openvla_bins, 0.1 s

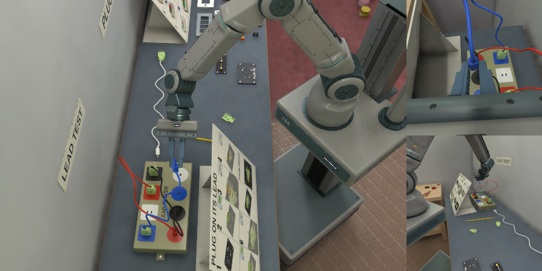R -76 77 1123, -5 100 7, -100 -5 5, 13. Base. Camera 1238, -1 -54 -84

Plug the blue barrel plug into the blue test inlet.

128 136 145 128 128 128 0 128 128 128
